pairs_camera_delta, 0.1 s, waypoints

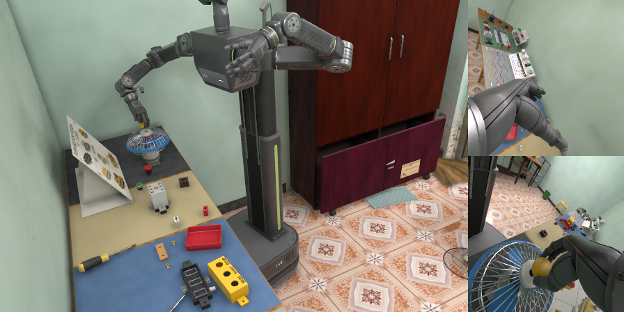R -422 -150 1749, 9 87 49, 62 34 -71, 32, tips 13 16 105, 20 61 105, 5 62 105, -8 36 47, -18 35 43. L -15 -276 1048, -95 24 20, -5 -76 65, 81, tips 13 10 103, 18 -89 104, 3 -89 105, -11 -90 102, -24 -88 86. Base. Camera 891, -9 -87 -49

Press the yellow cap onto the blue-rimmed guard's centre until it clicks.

R: position x=+1 y=+1 z=+0 rotation rx=+0.0 ry=+0.3 rz=+0.2 grip=-14 thumb thumb_x=+2 thumb_y=+32 thumb_z=-12 index index_x=-2 index_y=-16 index_z=-4 middle middle_x=+0 middle_y=-16 middle_z=-6 ring ring_x=+0 ring_y=-1 ring_z=+0 little little_x=+1 little_y=-1 little_z=+1 | L: position x=+0 y=+0 z=+0 rotation rx=-0.1 ry=+0.0 rz=+0.0 | base forward=+0 left=+0 turn_left=+0.0
